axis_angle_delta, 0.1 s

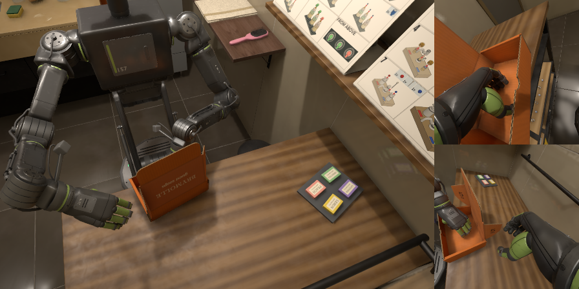R 601 -152 1056, -23 21 -95, 59 80 4, 41, tips 15 20 125, 21 76 125, 4 77 125, -12 76 122, -28 78 109. L 455 6 837, -1 0 -100, -69 72 0, 53, tips 15 -15 124, 20 -84 125, 4 -81 125, -13 -83 122, -27 -85 110. Base. Camera 963 -26 1734, -55 23 -81, 35 93 3

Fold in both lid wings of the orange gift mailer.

right position: -0.5 2.5 0.0; rotation: -0.09 -0.34 0.94 8.0; gripper: 3.7; thumb: 0.0 0.2 0.0; index: 0.0 -0.1 0.0; middle: 0.0 -0.2 0.0; ring: 0.0 -0.1 0.0; little: 0.0 -0.2 0.0
left position: -0.5 0.5 -1.8; rotation: 0.70 0.71 0.05 3.0; gripper: 5.4; thumb: 0.0 0.3 0.1; index: 0.1 0.2 0.0; middle: 0.0 -0.1 0.1; ring: 0.0 0.0 0.0; little: 0.0 0.1 0.0
base: 0.0 0.0 0.0
